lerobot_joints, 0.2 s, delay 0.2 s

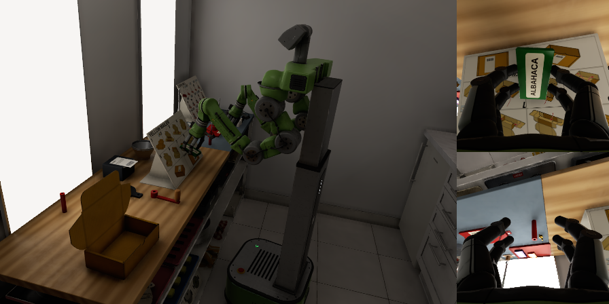R joints 4 -33 70 98 118 152 24, 453 -217 147, 36 1 -93, 0 100 1, 72, tips 18 -44 147, 18 44 147, -18 44 147, -18 -44 147. L joints 3 -37 81 87 123 145 30, 462 209 152, 34 0 -94, 0 100 0, 48, tips 19 34 146, 18 -31 146, -18 -31 146, -18 34 147. Torso joints 677. Base. Camera -344 1593 848, 36 -84 -40, -90 -43 8
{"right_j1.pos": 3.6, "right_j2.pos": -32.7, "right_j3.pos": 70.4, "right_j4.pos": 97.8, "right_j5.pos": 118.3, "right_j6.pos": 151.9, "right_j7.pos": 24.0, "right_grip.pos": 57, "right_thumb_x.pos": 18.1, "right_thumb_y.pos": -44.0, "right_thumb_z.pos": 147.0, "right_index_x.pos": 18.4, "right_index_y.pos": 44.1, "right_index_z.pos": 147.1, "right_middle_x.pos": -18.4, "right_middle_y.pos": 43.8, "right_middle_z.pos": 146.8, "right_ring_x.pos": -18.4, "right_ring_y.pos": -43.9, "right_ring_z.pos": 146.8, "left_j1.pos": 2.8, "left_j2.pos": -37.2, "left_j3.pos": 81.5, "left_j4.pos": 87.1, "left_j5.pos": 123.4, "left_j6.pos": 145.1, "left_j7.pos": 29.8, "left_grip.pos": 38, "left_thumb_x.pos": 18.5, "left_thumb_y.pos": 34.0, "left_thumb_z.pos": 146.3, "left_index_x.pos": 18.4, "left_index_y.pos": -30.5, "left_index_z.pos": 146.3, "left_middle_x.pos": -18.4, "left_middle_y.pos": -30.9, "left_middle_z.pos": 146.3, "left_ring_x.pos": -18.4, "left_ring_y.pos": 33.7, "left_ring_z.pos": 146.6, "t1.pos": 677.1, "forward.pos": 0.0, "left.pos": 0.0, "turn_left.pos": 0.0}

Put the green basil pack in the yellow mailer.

{"right_j1.pos": 3.7, "right_j2.pos": -32.9, "right_j3.pos": 70.5, "right_j4.pos": 98.1, "right_j5.pos": 118.3, "right_j6.pos": 151.9, "right_j7.pos": 23.9, "right_grip.pos": 57, "right_thumb_x.pos": 18.0, "right_thumb_y.pos": -43.9, "right_thumb_z.pos": 147.0, "right_index_x.pos": 18.4, "right_index_y.pos": 44.4, "right_index_z.pos": 147.1, "right_middle_x.pos": -18.4, "right_middle_y.pos": 44.2, "right_middle_z.pos": 147.1, "right_ring_x.pos": -18.4, "right_ring_y.pos": -43.9, "right_ring_z.pos": 147.1, "left_j1.pos": 2.8, "left_j2.pos": -37.5, "left_j3.pos": 81.6, "left_j4.pos": 87.4, "left_j5.pos": 123.3, "left_j6.pos": 145.2, "left_j7.pos": 29.8, "left_grip.pos": 27, "left_thumb_x.pos": 18.5, "left_thumb_y.pos": 19.8, "left_thumb_z.pos": 143.0, "left_index_x.pos": 18.4, "left_index_y.pos": -11.4, "left_index_z.pos": 140.6, "left_middle_x.pos": -18.4, "left_middle_y.pos": -11.3, "left_middle_z.pos": 141.2, "left_ring_x.pos": -18.4, "left_ring_y.pos": 12.4, "left_ring_z.pos": 141.6, "t1.pos": 677.1, "forward.pos": -4.4, "left.pos": 113.4, "turn_left.pos": 9.3}
